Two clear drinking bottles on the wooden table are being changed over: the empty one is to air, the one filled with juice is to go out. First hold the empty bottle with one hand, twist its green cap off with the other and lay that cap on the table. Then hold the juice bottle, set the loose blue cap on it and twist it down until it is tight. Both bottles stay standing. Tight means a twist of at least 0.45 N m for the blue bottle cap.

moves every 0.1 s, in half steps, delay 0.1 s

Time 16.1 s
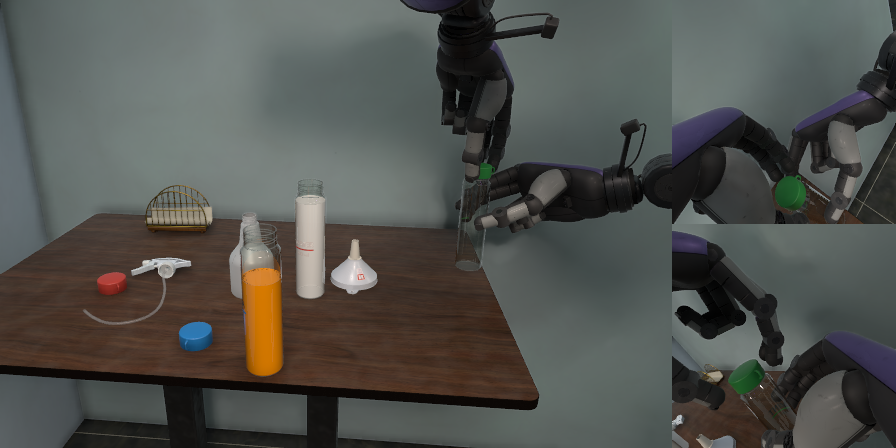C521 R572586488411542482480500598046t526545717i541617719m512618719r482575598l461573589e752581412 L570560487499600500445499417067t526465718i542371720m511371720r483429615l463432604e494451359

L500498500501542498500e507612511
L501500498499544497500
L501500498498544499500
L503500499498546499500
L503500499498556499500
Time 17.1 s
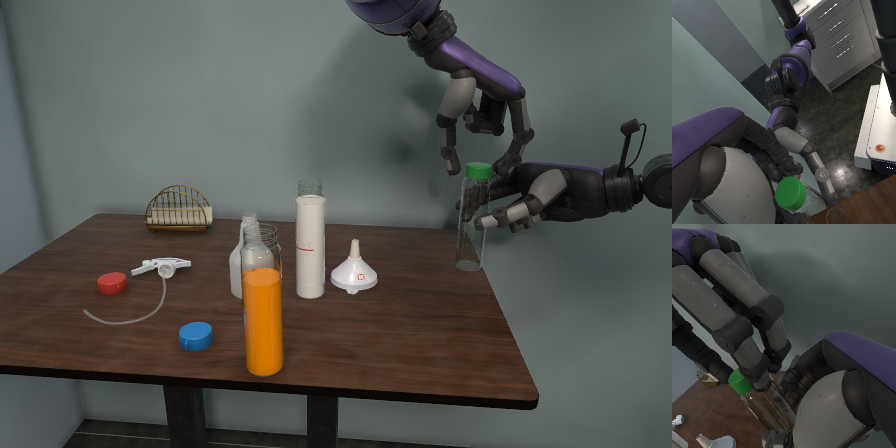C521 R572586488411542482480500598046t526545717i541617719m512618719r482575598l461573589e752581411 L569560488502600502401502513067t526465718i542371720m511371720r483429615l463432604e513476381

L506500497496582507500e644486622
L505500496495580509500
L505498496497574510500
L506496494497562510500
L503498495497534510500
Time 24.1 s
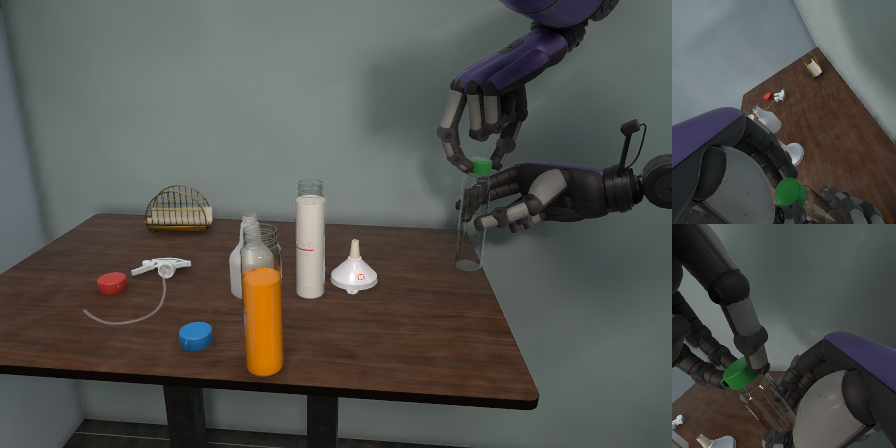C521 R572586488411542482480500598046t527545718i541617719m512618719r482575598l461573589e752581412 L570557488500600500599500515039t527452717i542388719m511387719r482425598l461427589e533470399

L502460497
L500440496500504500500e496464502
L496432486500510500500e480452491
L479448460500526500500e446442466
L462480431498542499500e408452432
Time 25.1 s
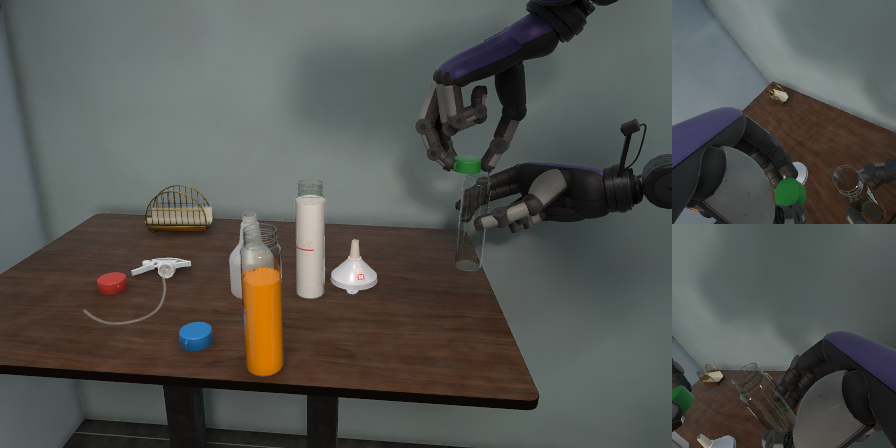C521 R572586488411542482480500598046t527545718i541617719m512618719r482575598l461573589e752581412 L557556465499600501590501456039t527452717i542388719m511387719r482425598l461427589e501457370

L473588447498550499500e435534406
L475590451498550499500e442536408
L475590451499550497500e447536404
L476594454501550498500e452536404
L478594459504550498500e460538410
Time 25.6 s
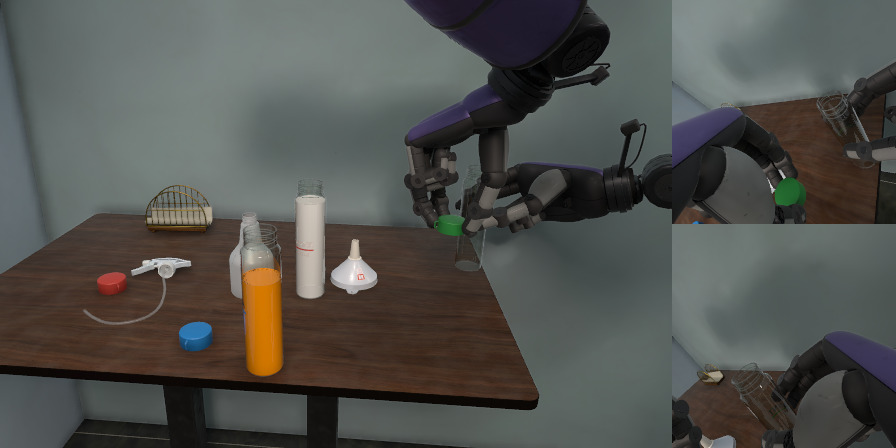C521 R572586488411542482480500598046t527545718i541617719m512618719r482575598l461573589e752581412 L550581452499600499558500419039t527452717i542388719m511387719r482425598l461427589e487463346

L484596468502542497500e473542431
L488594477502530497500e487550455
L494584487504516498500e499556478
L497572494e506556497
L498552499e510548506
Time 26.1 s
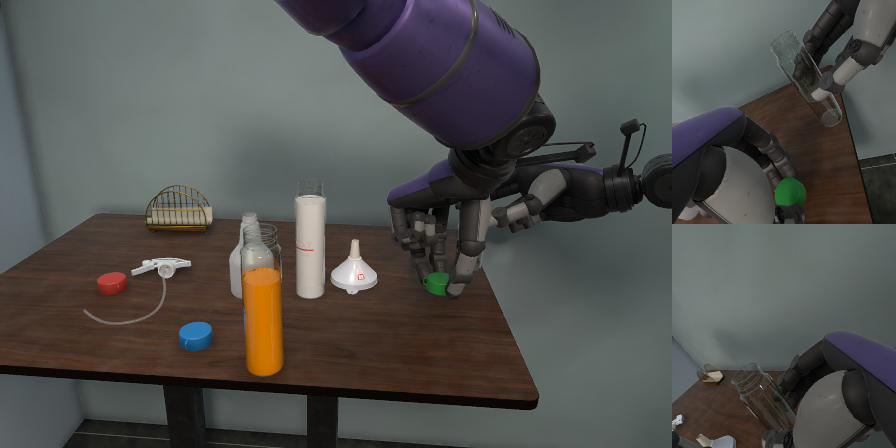C521 R572586488411542482480500598046t527545718i541617719m512618719r482575598l461573589e752581412 L547604447500600499535499406039t527452717i542388719m511387719r482425598l461427589e484474336

L500536500e509536508
L502516501
hold
hold
hold
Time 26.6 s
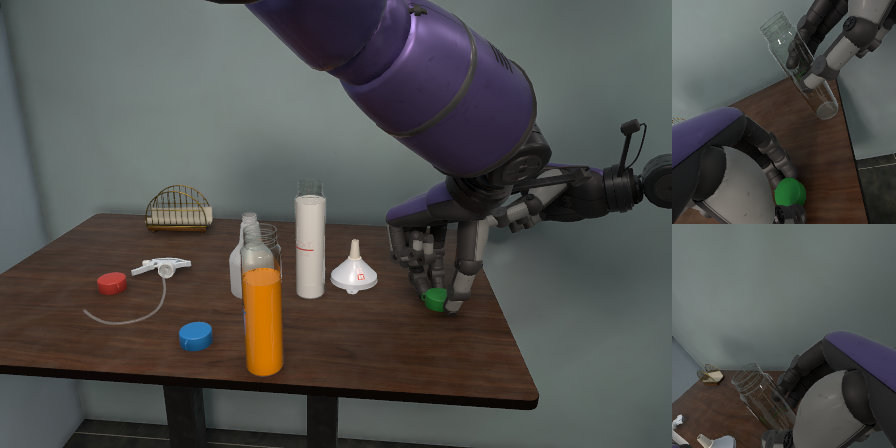C521 R572586488411542482480500598046t527545718i541617719m512618719r482575598l461573589e752581412 L547608447500600500536500407039t526452717i541388719m511387719r482425598l461427589e484478336

Rt501518496i499491498m499490497 Lt501482496i499509498m500509497
Rt499500500i500499500m500499500l500500501 L500504500t501500500i500501500m500501500l500500501
Rt500499500i500502500m500501500l500500501 Lt500501500i500499500m500499500l500500501
Rt500498500i500503500m500503500l501500500 Lt500502500i500497500m500497500l501500500
Rt501498500i500504500m500504500l501500500 Lt500503500i500496500m500496500l501500500
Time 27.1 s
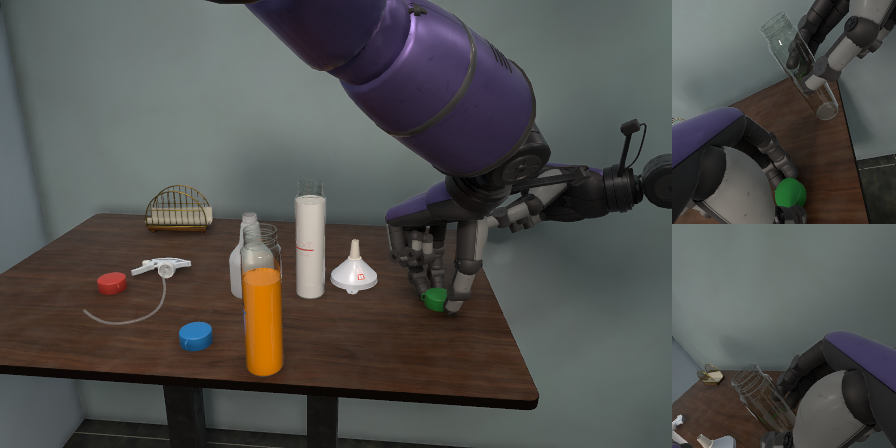C521 R572586488411542482480500598051t526542718i541619719m512620719r482575598l461573589e752581412 L547608448500600500536500407043t526454717i542386720m511385720r482425598l461427590e484478336

Rt500493500i500507500m500508500r500499503l501499503 Lt500508500i500490500m500491500r500501503l501501502
Rt500486500i500515500m500514500r501494506l502496508 Lt500518500i499480499m500481499r500503508l502505505
Rt500485500i500516500m500515500r500497510l501498506 Lt500527500i499476499m500476499r500502506l501502505
Rr500499506l502496506 Lt500525500i499479499m500479499r501505507l502504506
Rt500496500r500499504l502497505 Lt500519499i500494500m500494500r500504506l501501508
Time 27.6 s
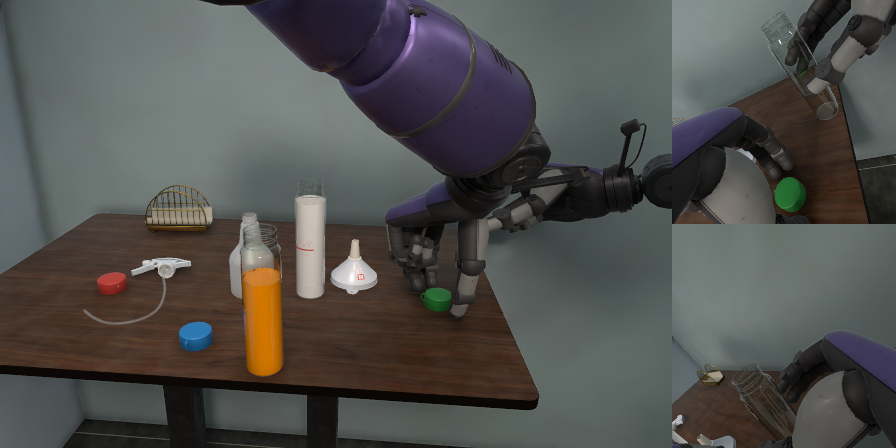C521 R572586488411542482480500598085t526526718i541637719m512638720r483571607l462570597e752581412 L547609448500600500536500407094t526479717i541359718m511359718r483429606l462431596e484478336

Rr500500504l502498505 Lt500510500i501502501m500501501r500503506
Rr500500504l501500503 Lt500494501r499498507l501499505
Rr500500504l500500503 Lt500492501m500504501
Rr500500504l500501502 Li500501500
Rr500500504l500501502 Lt500494500
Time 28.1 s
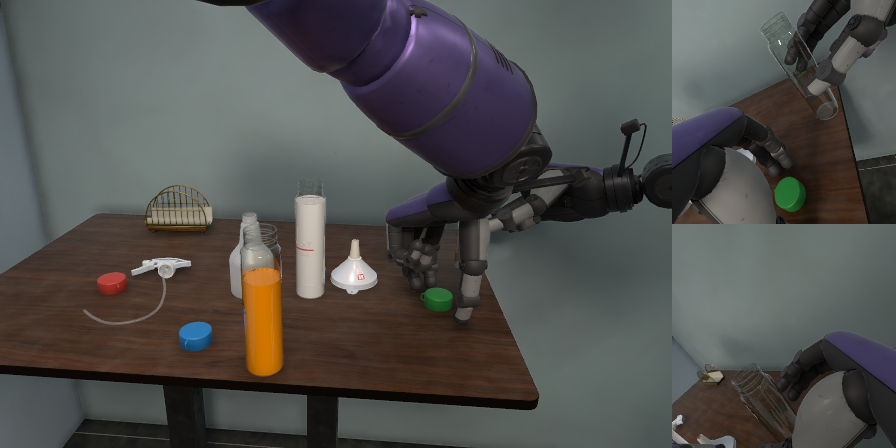C521 R572586488411542482480500598087t526525718i541638719m512638720r483570613l463567603e752581412 L547608448500600501536501407095t526482718i542361719m511360719r482430616l463432604e484478336

Lt500494500
hold
Lt500498500i500501500
Lt500492500i499504500m500505499r500500497l500500498
Lt501485499i499508499m500508498r500500495l501500495
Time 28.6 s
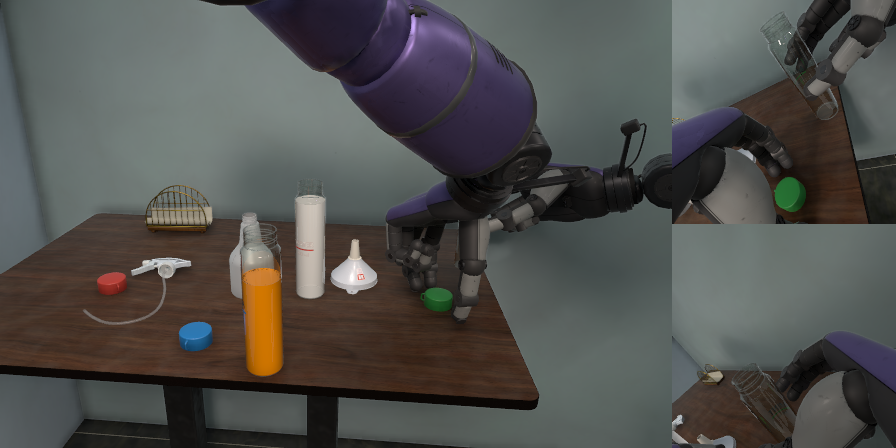C521 R572586488411542482480500598087t526525718i541638719m512638720r483570616l462568604e752581412 L547608448500600500536500407090t526478718i541363719m511362719r482429615l463432604e484478336

Lt501480498i499509499m500509498r500500495l501499495
Lt501486499i500504500m500504500r500500495l502499496
Lt500497500i500498501m500499501r500499495l501499496
Lt499505501i501496501m500496501r500499495l501499496
L501488498t499507501i501495501m500496501r500499495l500499496
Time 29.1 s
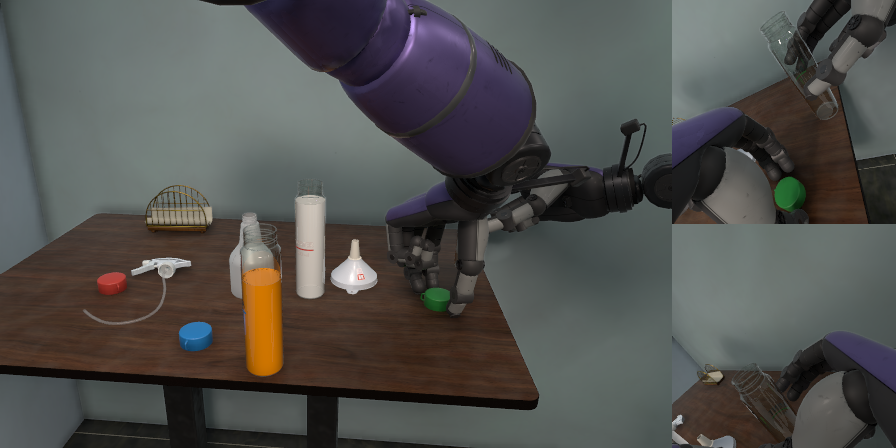C521 R572586488411542482480500598087t526525718i541638719m512638720r483570616l462568604e752581412 L547609448500600500536500407068t527462717i541369719m511367718r483429607l463430596e484478336

L501462498t499508501i500495500m500497500r500499495l500499496
L497430498t499506501i500498500m500499501r500501506l500501505e493452500
L493406496499504502500t500507500i500497500m500497500e488428493
R513496501e502498529 L485396494497512501500e486414480
R535494504e532492549 L472392488497518501500i500498500r500500504l500500503e484404465
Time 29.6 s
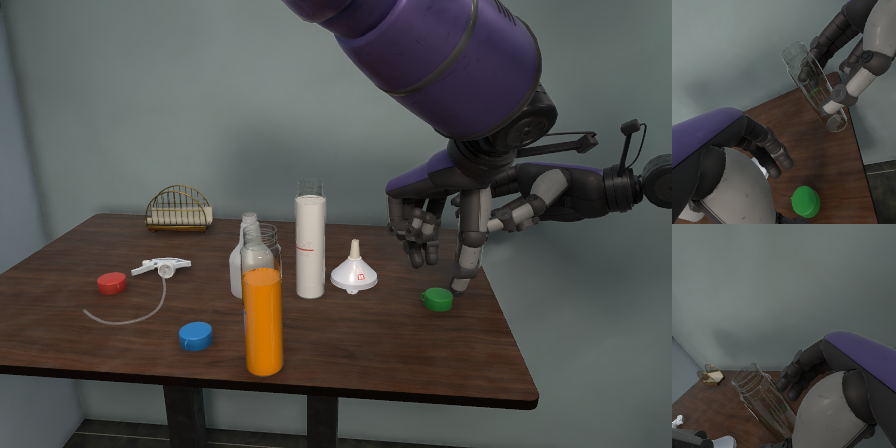C521 R573586488411542482480500598087t526525718i541638719m512638720r483570616l462568604e753581413 L545590447499600502533502406084t526473718i541363720m511363719r483430611l462431599e481465331

R558490508e558488555 L462394485497522498500m500499500r500500504l500500503e484400449
R578486509e571482549 L455394483497524498500l500500503e489400440
R590478497e580476533 L446398482498524499500r499499502l501500502e492402438
R593472480 L438402480498524499500l501501502e500404440
R578470450500496500500 L431410476498524499500r500500501e504408438
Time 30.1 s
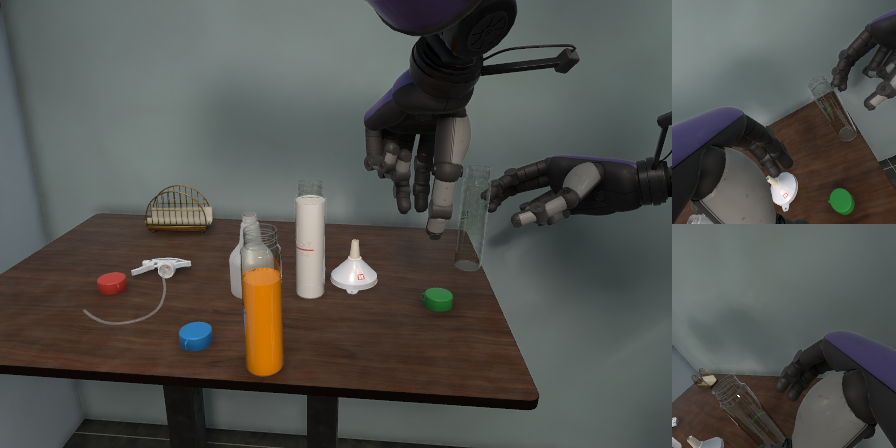C521 R593581489411542483481500598087t526525718i541638719m512639720r483570616l462568604e775575416 L533564442499600501511501401086t526474717i541362720m511362719r482430615l463431603e478439312

R554478420500494500500 L418420473498522499500
R524488407500494500500 L414436473498520499500
R500494409 L416454477498518499500
R484498416499494502500 L422464480497516501500
R473502424 L423472481499514502500e497510477
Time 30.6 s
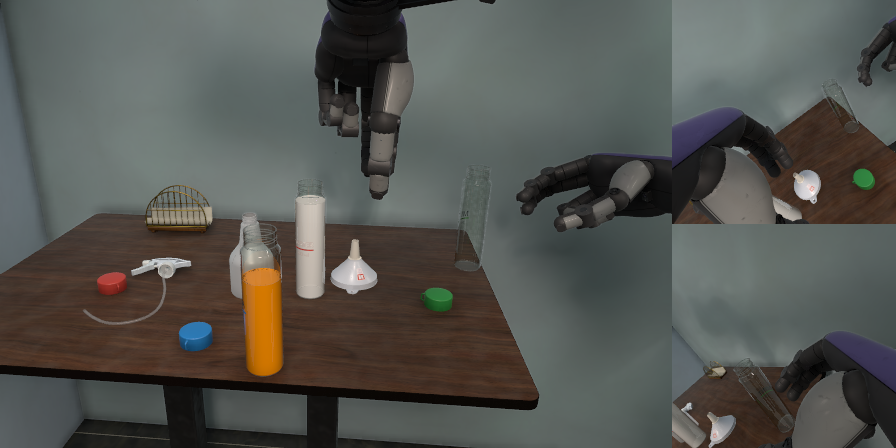C521 R599578468412543480478499598087t526525718i541638719m512639720r483570616l462568604e782572399 L512549436500600501490501401086t526474717i541362720m511362719r483430616l463432604e480424294

R464500430499492502500e462514494 L423478481499514502500e488552470
R455500430e462518517 L420486474499516502500e483578469
R445500431498494499500e457522542 L412490472500518500500e486576476
R437500430497492501500e449524551 L405490472500518500500
R428498430499492502500e439528561 L397488470500520500500
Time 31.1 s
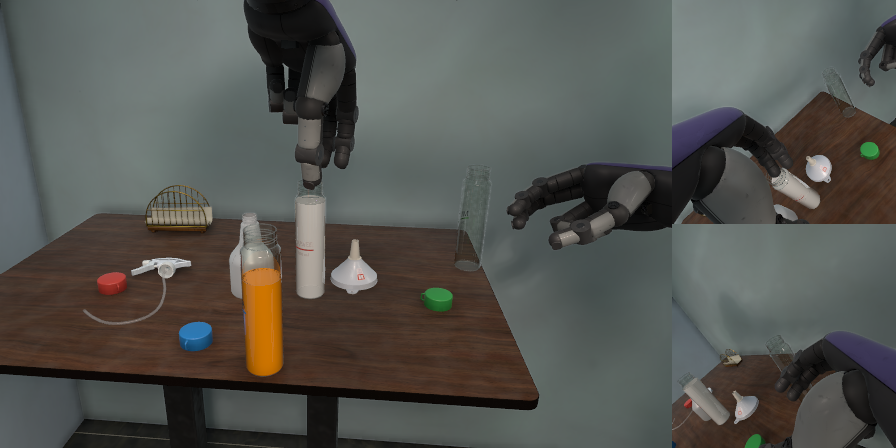C521 R586578450412542477474500597087t526525718i541638719m512639720r483570616l462568604e774574395 L490545429500600501472501404086t526474717i541362720m511362719r483430616l463432604e478438280

R419500432500492500500e426528552 L392490467498522499500
R413500435500492500500e410528531 L389496468498522499500
R408498439499492502500 L389500468497522501500
R406498447499492502500 L394516468497522501500
R403498455500492500500e391518520 L399532471497522501500e491540571
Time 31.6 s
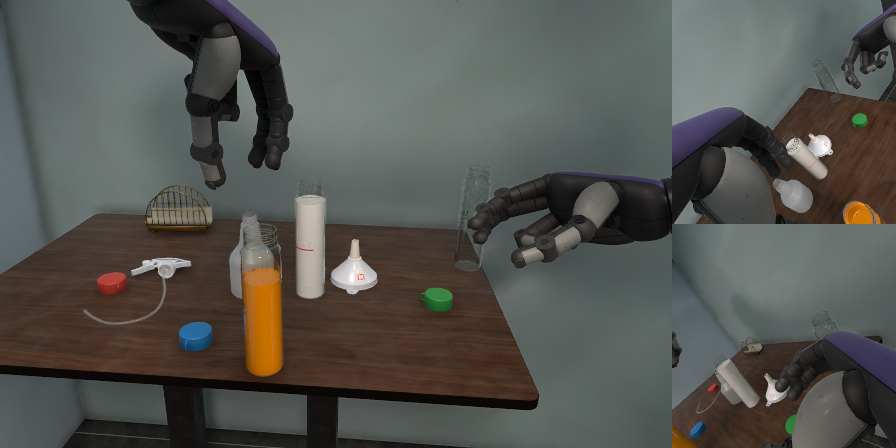C521 R563578433413542473470499595087t526525718i541638719m512639720r483570616l462568604e753580393 L462545421501600501451502413086t526474717i541362720m511362719r483430616l463432604e476449279

R401498458498492499500e390516526 L416562477496522502500e493542584
R400498465498494499500e389512535 L442586484497522505500e495552592
R399498466500494500500e394510570 L470604492497522505500e498560594
R398496468500494500500e394506605 L486612496497520505500e501564593
R399500471500496500500e391500619 L497612498497516505500e504564588
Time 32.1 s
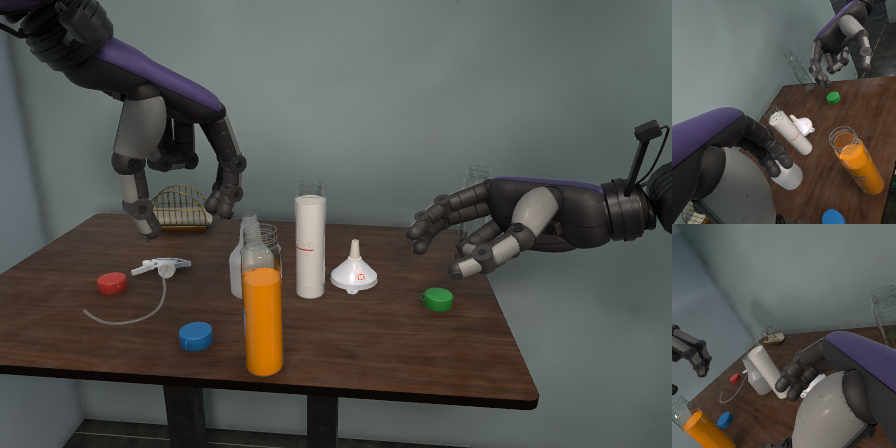C521 R535578423415542468465500594087t526525718i541638719m512639720r483570616l462568604e728582402 L447568417502600501433502426086t526474717i541362720m511362719r483430616l463432604e475461293

R399500471e388492620 L501608498497512505500e508564581
R398502468e384480615 L501592498e508560570
R398502468e378470609 L503576499e510552559
R402508470e379460603 L503546499e508538546
R409514470e382452598 L504518498501500503500e506524538
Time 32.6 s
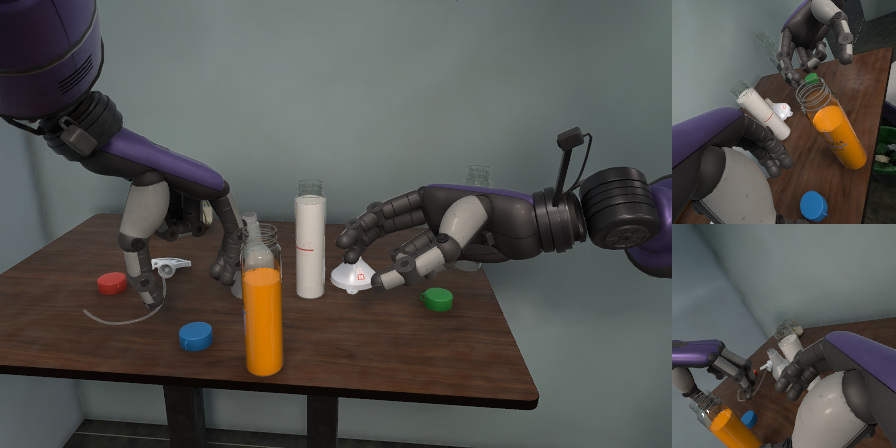C521 R508579414415541468465500594087t526525718i541638719m512639720r483570616l462568604e700577425 L447591417501600499429500430086t526474717i541362720m511362719r483430616l463432604e476472302

R421516472e395450589
R437516477e407450575
R463514488e437462556
R486504496
hold
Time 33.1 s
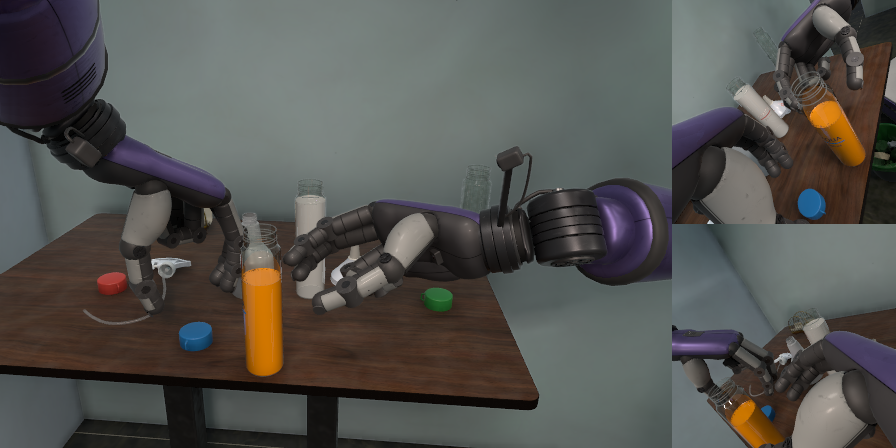C521 R493583409415541468465500593087t526525718i541638719m512639720r483570616l462568604e682569437 L447591417500600500429500430086t526474717i541362720m511362719r483430616l463432604e476472301

hold
R480502491t500502500i500498500m499498500e465478521 L504522498t500498500i500502500m500501500
R458508480t500506500i500495500m499494500e437462524 L505548496t500495500i500505500m500505500
R446508478i500495500e427454522 L503562495i500505500
R451510481t500505500i500495500m500494500e430454521 L501556494t500496500i500505500m500505500
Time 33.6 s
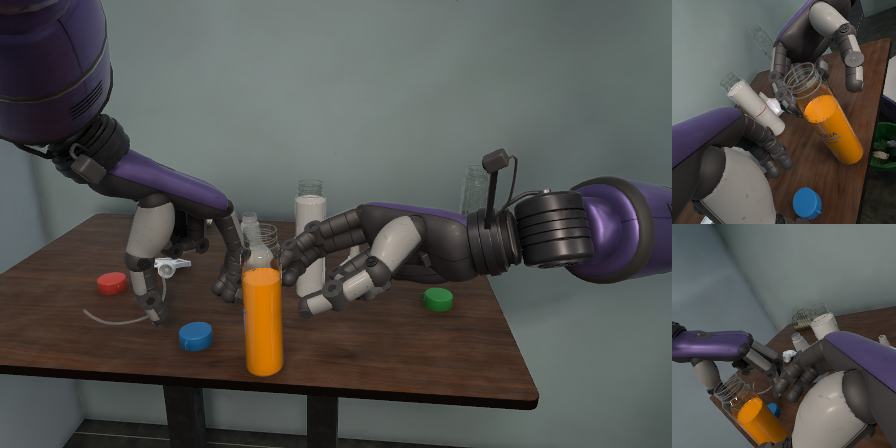C521 R486585406415541467464500593078t526530718i541634719m511633720r483570616l462568604e674564440 L447599416500600500429500430078t527470717i541366720m511366719r483430616l463432604e477476304

R462504482t500505500i500495500m500495500e436454523 L504544498t500496500i500505500m500504500
R470504487i500495500m500495500e443456522 L505536499i500506500m500504500
R477502489t500505500i500495500m500495500e453462521 L501526498t500496500i500506500m500504500
R485502494t500505500i500495500m500495500e465470516 L502518497t500496500i500506500m500504500
R495500497t500506500i500495500m500495500e479480513 Li500506500m500504500
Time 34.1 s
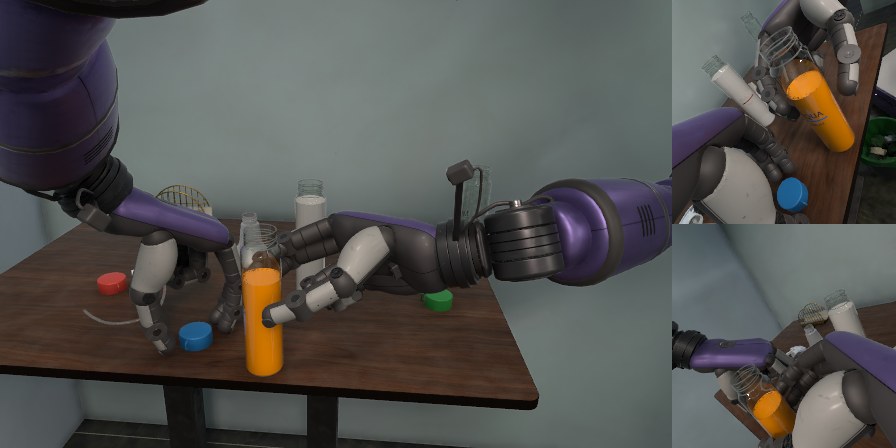C521 R478586402415541467464500593063t527537718i541626719m511625719r483570616l462568604e662556443 L447608416500600500429500430066t527466718i541375720m511373719r483430616l463432604e478482306

Rt500506499i500495500m500495500e486486508 L504502498t499496500i500506500m500504500
Rt500506499i500495500m500495500 Lt499496500i500506500m500504500
Rt500505500i500495500m500495500 Lt500495500i500506499m500504500
Rt500499500i500495500m500495500 Lt500495500i500507499m500504500
R501498498i500495500m500500499 Lt500495500i500505500m500504500
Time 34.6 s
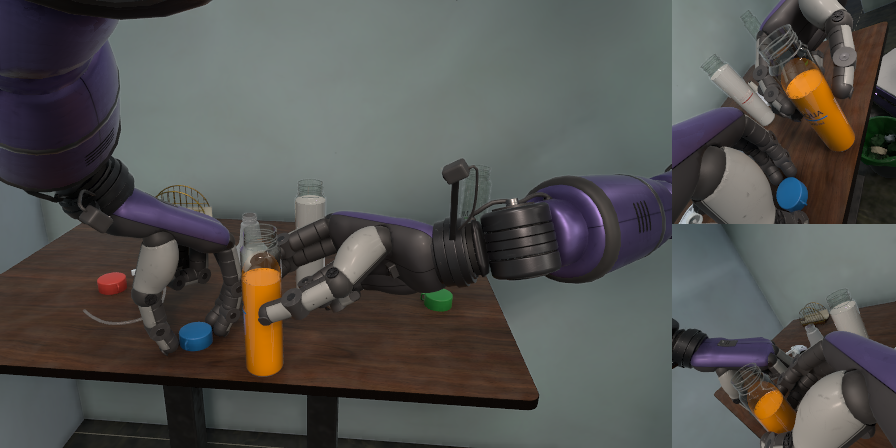C521 R478586402415542467464500593051t527542718i541618720m511619720r483570616l462568604e661555444 L447608416500600500429500430053t526461718i541384719m511379719r483430616l463432604e478481306

Rt500508498i500497499m500496498r500500499 Lt500495500i500504500m500504500
Rt501524495i499493498m500491497r500501495l501501496 Lt500494500i500504500m500504500
Rt503536491i498486496m500484495r500500495 Lt500494500i500505500m500504500
Rt503538489i498483495m499482494r500500495l501501496 Lt500493499i500504500m500504500
Rr500500495l501501496 Lt500498499i500499500m500504500
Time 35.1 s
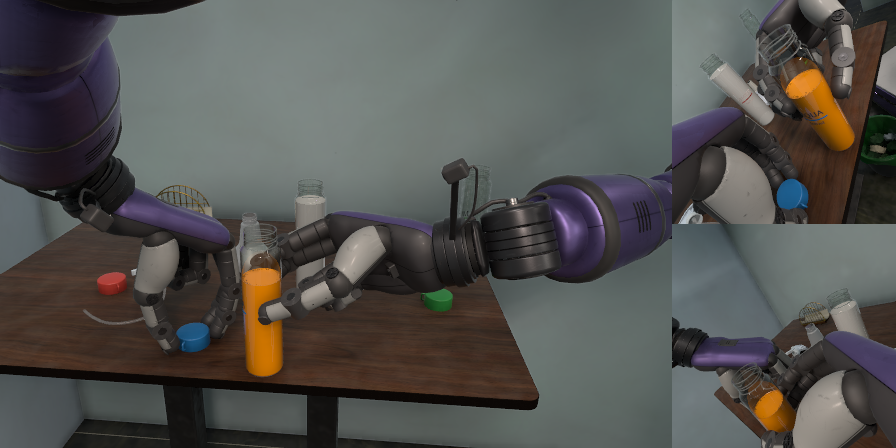C521 R478586402416542467464500593047t526545717i542617719m511618719r483571611l463569600e661555444 L447608416499600499429499430044t526458718i542389720m511386719r483430616l463432604e478481306

Ri498482495r500501495l501501496 Lm500504501
Rt503536490r500501495l501501496 L504498498m500504500
Rr499501495l500501496 L504474498m501500500
L502444497t501486498i499507499m500505498r500499497l500500498
Rr499501495l500501496 L501410498t502472493i498513496m499511495r500500495l501499495e496470511
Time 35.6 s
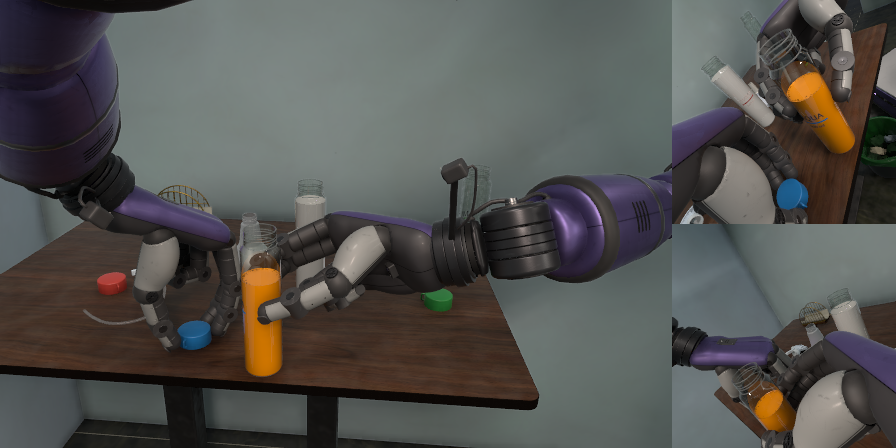C521 R477586402416542467464500593046t526545717i542617719m510618719r483571603l462571593e661555444 L447604416499600500429500430042t526456717i541388719m511388719r483430615l463432604e477479304

L501394498501498498500t503462489i497518494m499517492r500500495e495460509
Rr500502497l500501497 L500390500499488497500t503464490m499517493r500500495l501499496e496456495
L499394497499474497500t503464490i498519494m500517493r500500495l501499496e495456481
Rr500503498l500501499 L500412496499460497500r500499495l501499496
L502428497501450498500r499499495l501499496
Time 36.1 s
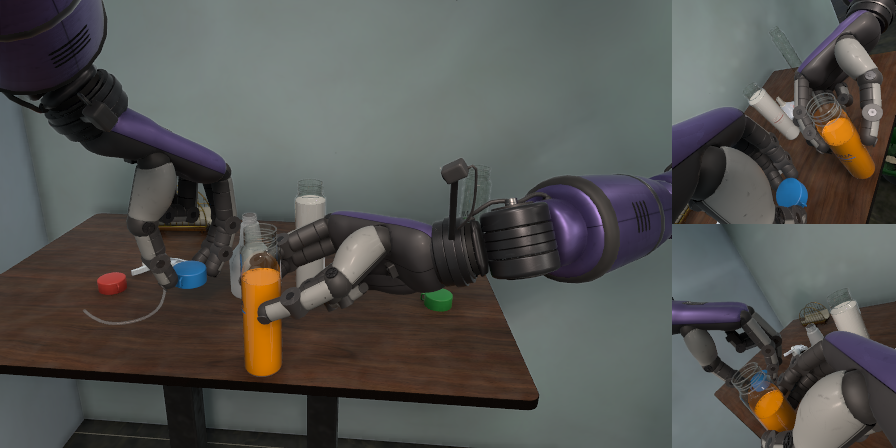C521 R478586402416542467464500593046t526545717i542617719m510618719r483574599l461573589e661554444 L447577416499600500443499418039t527454717i542390719m511390718r483430607l463430596e475463290

L505442496501444498500r499499495l500499496
L505442496501444498500e502456464
L506444494504450498500r500499496l500499496e502454476
L509448493503456499500
L511456493503460499500r500498497l500498498
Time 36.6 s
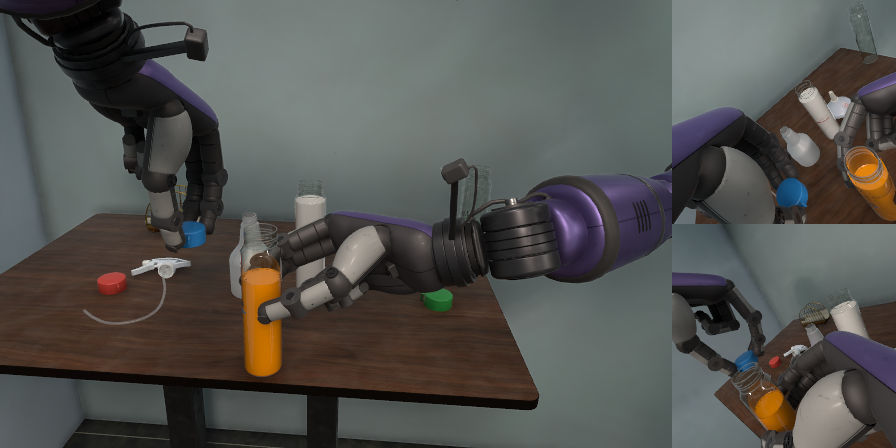C521 R478586402416542467464500593046t526545717i542617719m510618719r483575598l461573589e661554444 L448563416500600500490500401039t527454717i543390719m511390718r483429600l462428590e477448273

L513462494500464500500
L514464492500466500500r499497499
L514464492497468501500
L516466489497468501500e501476519
L518468490497468501500e498498515
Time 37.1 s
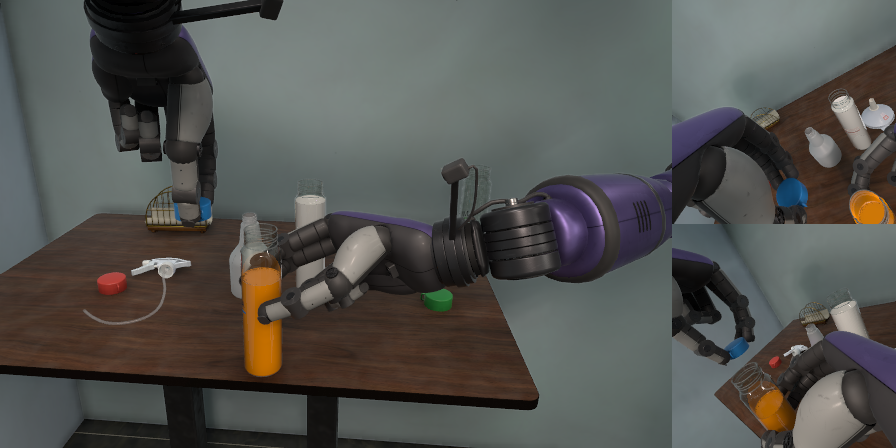C521 R478586402416542467464500593046t527545717i542617719m510618719r483575598l461573589e661554444 L451554414500600501524501403039t527454717i543390719m511390718r482426599l461426589e480438266

L519472488497468498500e496516511
L521470487497466498500e494524510
L527470486496460500500e492532514
L532468484497456501500e491526523
L539470481497450501500e490512533
